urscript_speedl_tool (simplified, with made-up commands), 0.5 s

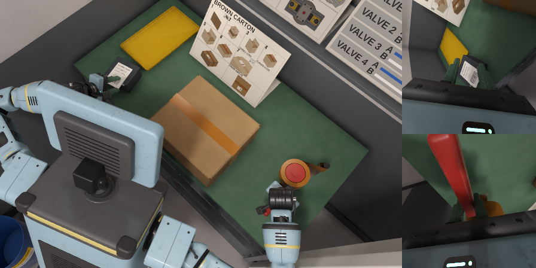R 346 1204 248, 31 92 25, -68 3 74, 22. L -300 1143 672, 53 60 59, -20 77 -61, 40. Base. Camera 2199, 3 93 38, 100 -3 0

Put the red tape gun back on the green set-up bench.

right: speedl(in_tool([0.009, 0.005, 0.037, -0.11, 0.11, -0.07]), a=5)
right: rq_move(254)
left: speedl(in_tool([-0.160, 0.083, 0.003, 0.07, 0.13, 0.26]), a=5)
left: rq_move(162)
set_base([0.000, 0.000, 0.000])
